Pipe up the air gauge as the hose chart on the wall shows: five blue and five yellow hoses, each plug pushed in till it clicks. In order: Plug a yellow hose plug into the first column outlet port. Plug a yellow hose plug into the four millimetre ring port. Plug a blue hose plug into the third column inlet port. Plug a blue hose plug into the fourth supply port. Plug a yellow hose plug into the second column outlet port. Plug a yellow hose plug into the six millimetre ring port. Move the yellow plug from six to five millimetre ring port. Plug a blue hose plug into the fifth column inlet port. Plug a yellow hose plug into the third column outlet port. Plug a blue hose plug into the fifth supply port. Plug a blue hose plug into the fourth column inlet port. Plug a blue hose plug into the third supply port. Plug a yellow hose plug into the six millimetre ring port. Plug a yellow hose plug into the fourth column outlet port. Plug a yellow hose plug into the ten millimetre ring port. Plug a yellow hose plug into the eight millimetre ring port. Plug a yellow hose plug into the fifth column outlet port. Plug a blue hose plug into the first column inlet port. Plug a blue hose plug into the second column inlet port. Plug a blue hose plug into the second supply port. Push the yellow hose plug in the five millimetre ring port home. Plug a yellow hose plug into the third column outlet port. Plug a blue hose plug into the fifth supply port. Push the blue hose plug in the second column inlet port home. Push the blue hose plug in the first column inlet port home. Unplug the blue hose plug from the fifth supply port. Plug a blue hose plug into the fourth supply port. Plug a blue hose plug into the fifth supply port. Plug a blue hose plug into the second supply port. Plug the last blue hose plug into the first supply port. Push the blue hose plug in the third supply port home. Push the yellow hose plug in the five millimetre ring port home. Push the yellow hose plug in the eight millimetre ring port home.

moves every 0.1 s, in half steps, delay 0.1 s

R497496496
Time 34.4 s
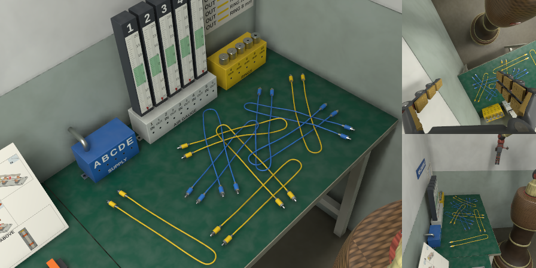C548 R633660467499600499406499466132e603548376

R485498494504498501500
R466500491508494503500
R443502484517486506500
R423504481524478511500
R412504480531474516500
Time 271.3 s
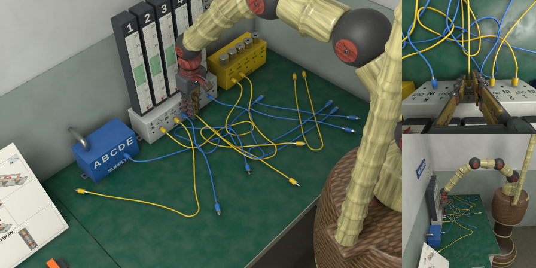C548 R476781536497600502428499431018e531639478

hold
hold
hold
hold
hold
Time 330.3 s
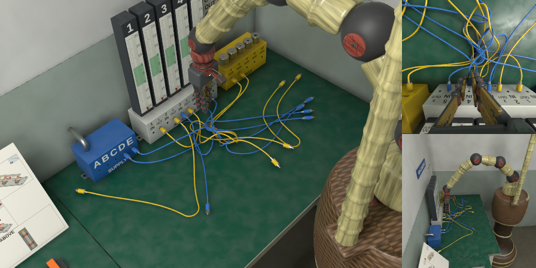C548 R486778537498600503428500430012e537631478

R495516505
hold
hold
hold
hold
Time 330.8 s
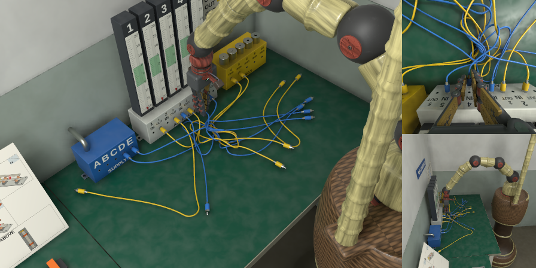C548 R485781538497600504428500431012e535636480

hold
hold
hold
hold
hold
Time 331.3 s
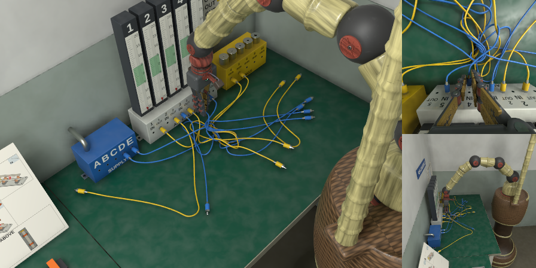C548 R485781538497600503428500431012e535636480

R502496500498500500500
hold
hold
R500496502
R497496505
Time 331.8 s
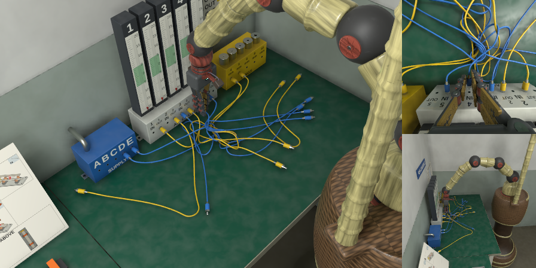C548 R485781538497600502428500431012e535636480

R493496509
R493496509
R491494511500500500500
R488492514
R486492516
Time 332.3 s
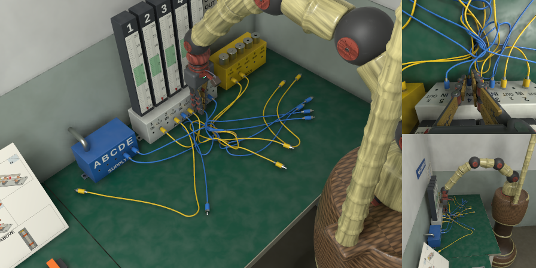C548 R483781540498600501428499431012e534639481

R483492521
hold
hold
R497492506
R504496497
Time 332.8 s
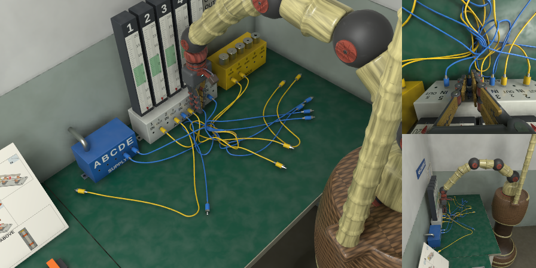C548 R482781542499600501428499431012e533641482

R505496495
hold
hold
hold
hold
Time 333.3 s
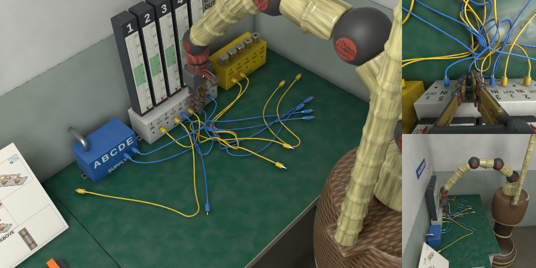C548 R482781541497600502428500431012e534639481

hold
hold
hold
R506494497500502500510
R506494497500502500506
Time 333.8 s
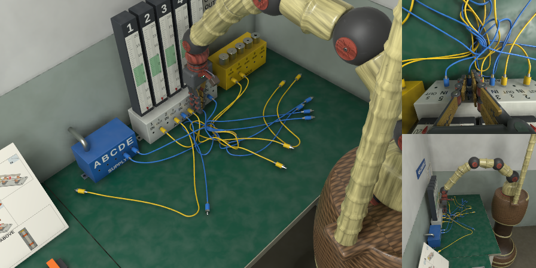C548 R482781541497600502428500431012e534639481

hold
hold
hold
R502496498500500500500
hold
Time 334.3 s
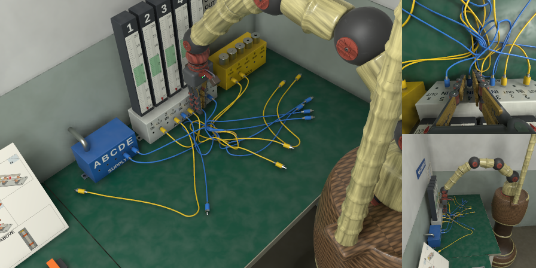C548 R482781541497600502427500431018e534639481

hold
R502496500
hold
hold
hold
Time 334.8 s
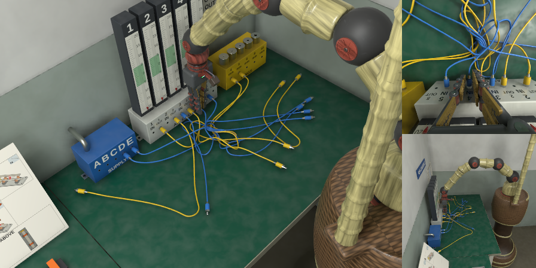C548 R482781541497600502427500431018e534639481

hold
hold
hold
hold
hold
hold
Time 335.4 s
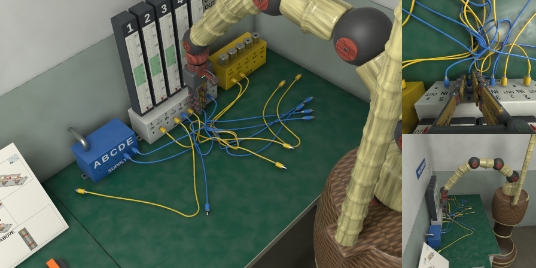C548 R482781541497600502427500431018e534639481

hold
hold
hold
hold
hold
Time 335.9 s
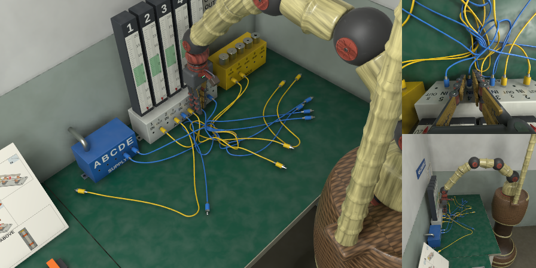C548 R482781541497600502427500431018e534639481

hold
hold
hold
hold
hold
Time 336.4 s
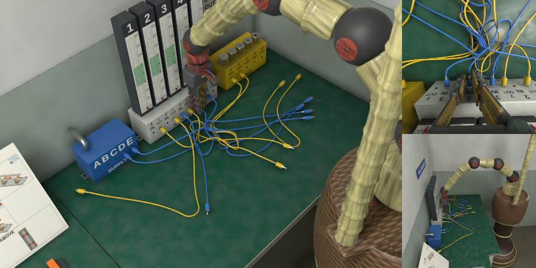C548 R482781541497600502427500431018e534639481

hold
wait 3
R503472495
R503446490500498500514
R503432475500490500500
R504438455500480500500
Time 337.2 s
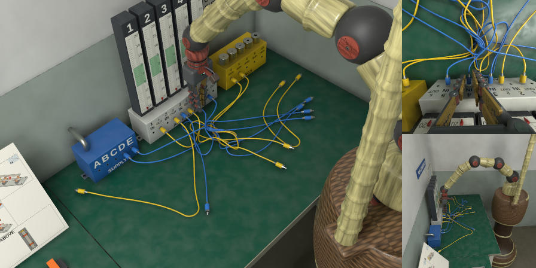C548 R482776540497600502428500431018e535635480

R503454435500466500500
R505472421500456500500
R506486414498448498500
R506492414498444498500
R505496419498442500500
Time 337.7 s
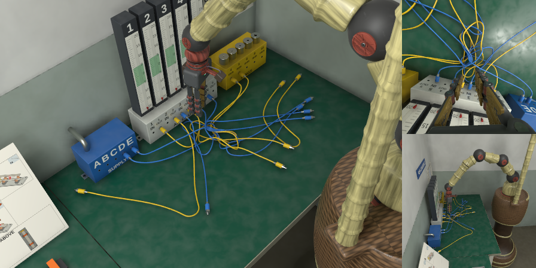C548 R482766523497600502455500411032e536621470

R505496421500442500500
R505496423500442500500
R507496422498440500500
R505498423498440500500
R506496424500440500500
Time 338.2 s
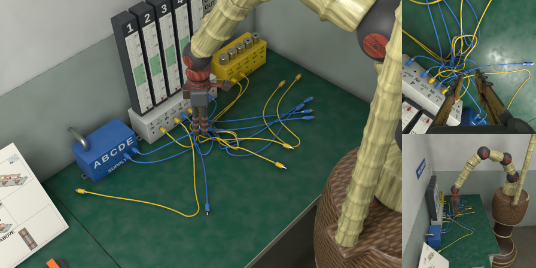C548 R483766501496600500509500400032e536614460

R506496424500438500500
R504496425498438500500
R506498424498440500500
R506498424498440500500
R505496423498440500500
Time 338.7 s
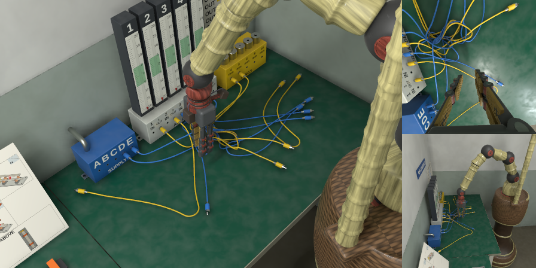C548 R483766481497600497562500421032e534610450

R507496420500442500500
R505496419500442500500
R506498416498444498500
R506500414498446500500
R504504415498448500500
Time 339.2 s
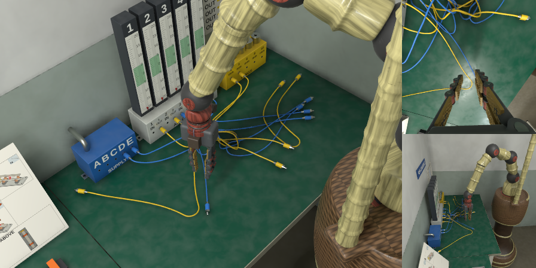C548 R484766459499600496594499466032e532606438

R505514423498458500500
R507528434498468500500
R505538461498482500500
R502538484
R503524495
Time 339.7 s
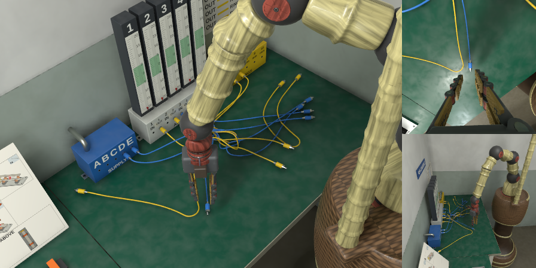C548 R485772441501600495600499500032e528609429

hold
R502494500
hold
hold
hold
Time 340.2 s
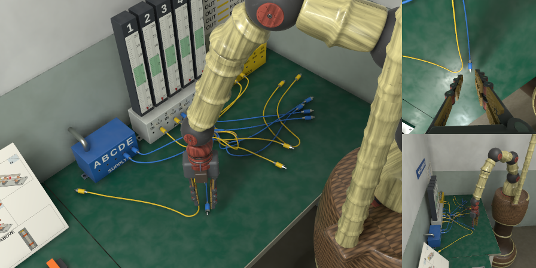C548 R485776441501600495600499500032e526612430

hold
hold
hold
hold
hold
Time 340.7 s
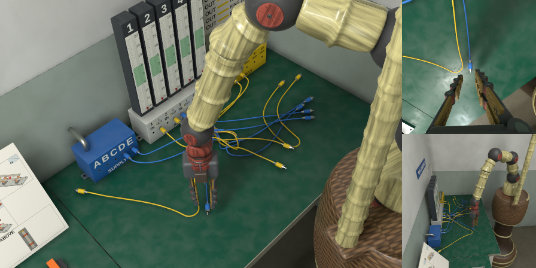C548 R485776441501600495600499500032e526612430

hold
hold
hold
hold
hold
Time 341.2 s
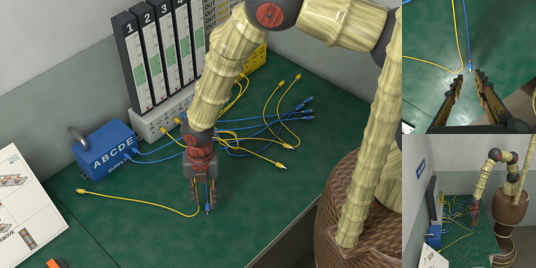C548 R485776441501600495600499500032e526612430

hold
hold
R508514513500500500494
R512532527500502502500
R515548532
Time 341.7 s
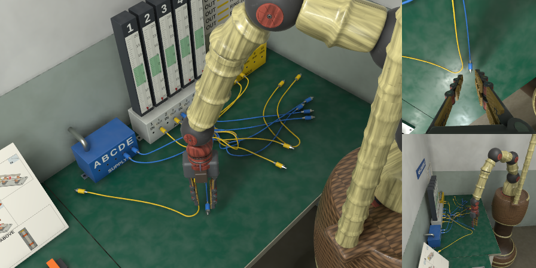C548 R485777442501600495600499500032e526613431

R512552529
R510546517
R505532503
R498516498
R496502499
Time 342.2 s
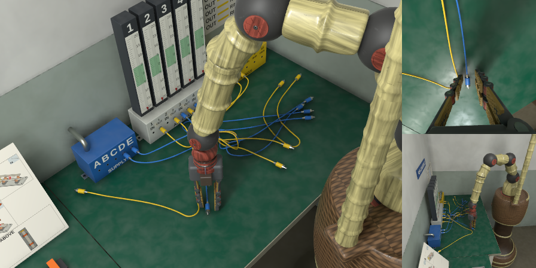C548 R487790448500600494600500499032e522623437

hold
hold
R500498498
R500498498500500502474
hold
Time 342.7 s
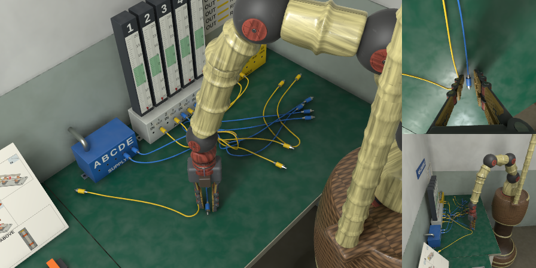C548 R486790448500600495600500499026e521624437

hold
hold
hold
hold
hold
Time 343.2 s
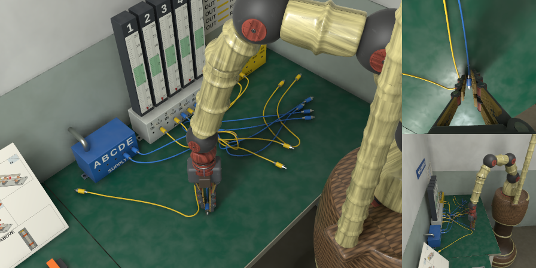C548 R486791448500600495600500499012e521624437

hold
hold
hold
hold
R498472502
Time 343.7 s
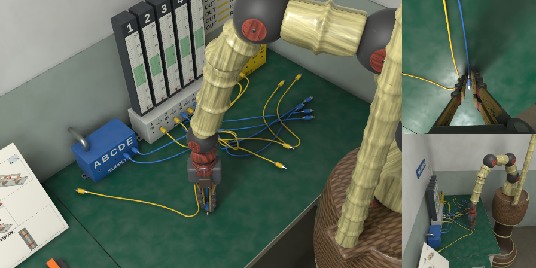C548 R486791448500600495600500499012e521624437

R493446505500502500500
R487430506500510500500
R479430509500522500500
R468434515500538498500
R456440520500552498500
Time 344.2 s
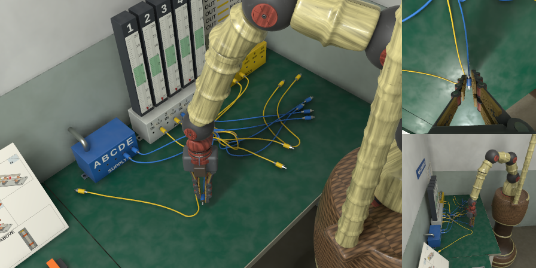C548 R483778449499600495600501491012e526614435

R449454523500560500500
R445468524500562500500
R443480526500564500500
R445488526500566502500
R445494526500566502500
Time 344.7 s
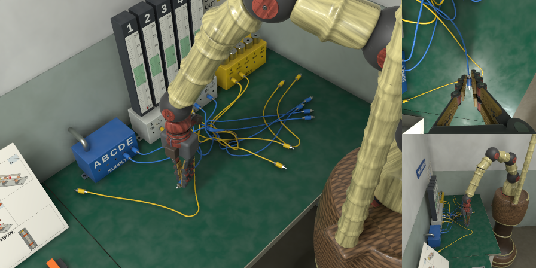C548 R469768456498600496580499440012e525612436

R447496524500566502500
R445494524500566502500
R447496524500566502500
R447496526500566502500
R447496526500566502500
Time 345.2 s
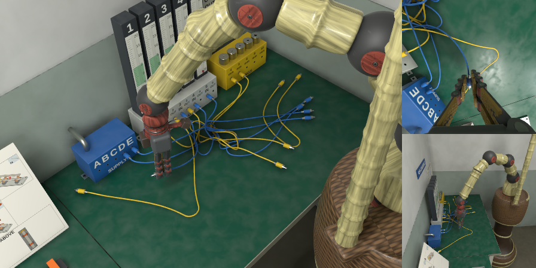C548 R453767463496600498530500405012e519618438

R445494526500566502500
R445496524500566500500
R443500526500566500500
R441506528500564502500
R442516530500560502500
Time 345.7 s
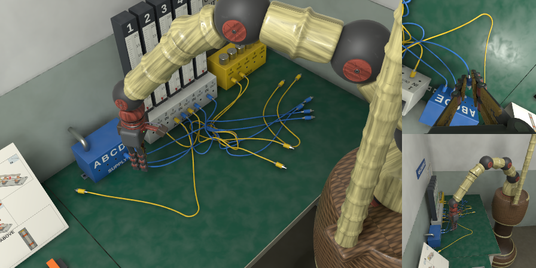C548 R437768471497600501468500405012e512627440

R446524530500556502500
R457534526502546502500
R469540523502532502500
R480540517501518504500
R490532514501506504500
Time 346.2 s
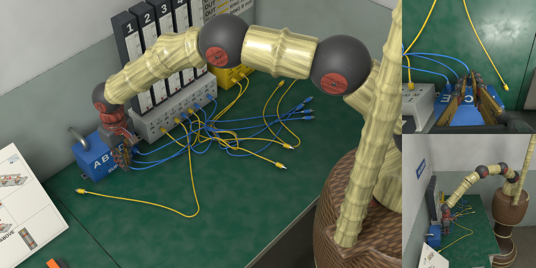C548 R424776479499600503429501429012e504644444

R497516506
hold
hold
hold
hold
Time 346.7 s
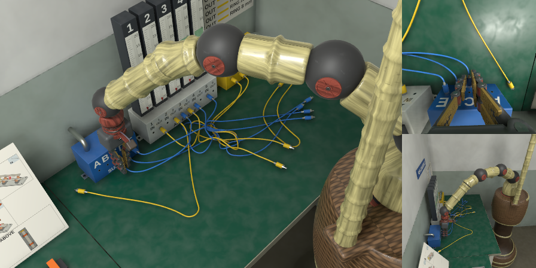C548 R422781480497600503427500431012e503650445

R499494504500500498500
R495492509
R493494509
R493496509
R490492512
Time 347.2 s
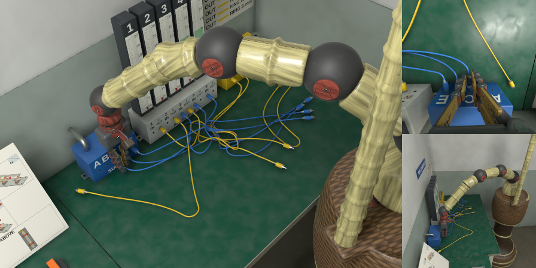C548 R421781482498600503428501431012e503652446

R490490514
R486490516
R484490518
R484490518
R491490511
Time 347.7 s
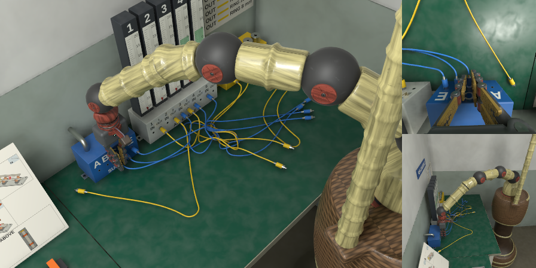C548 R419781484499600502428501431012e502656447

R498492502
R505494495
R507494495
hold
hold
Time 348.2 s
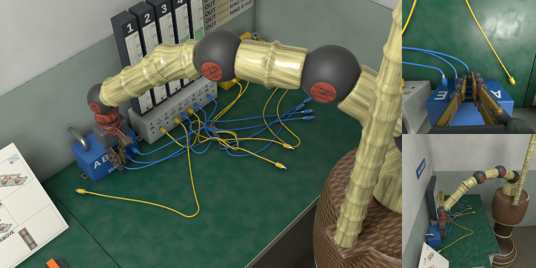C548 R419781484498600503428500431012e502654447

hold
hold
R506492497500500500510
R506492497500500500506
hold
hold
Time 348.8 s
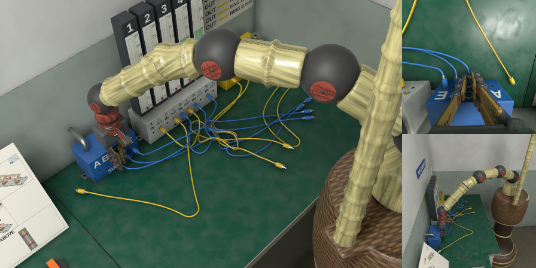C548 R419781484498600502428500431013e502654447

hold
R504498497
hold
hold
hold
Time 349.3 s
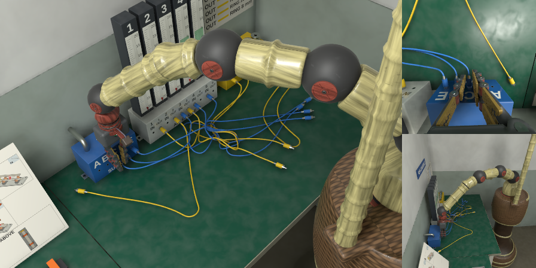C548 R419781484498600503428500431018e502654447

hold
hold
hold
hold
hold
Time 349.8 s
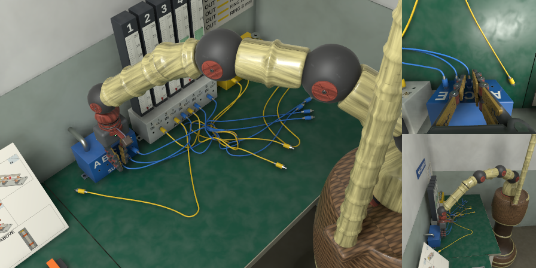C548 R419781484498600503428500431018e502653447

hold
hold
hold
hold
hold
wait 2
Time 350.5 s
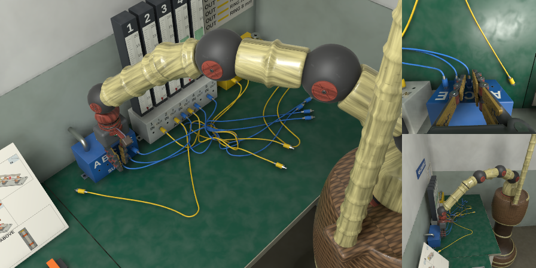C548 R419781484498600503428500431018e502653447

hold
hold
hold
hold
hold
hold
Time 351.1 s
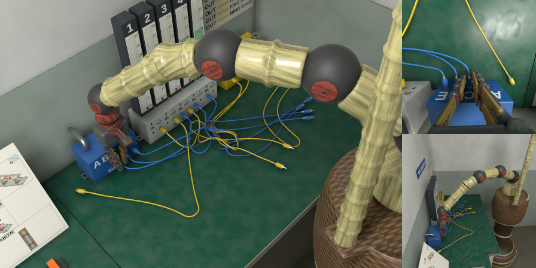C548 R419781484498600503428500431018e502653447

hold
hold
hold
hold
hold
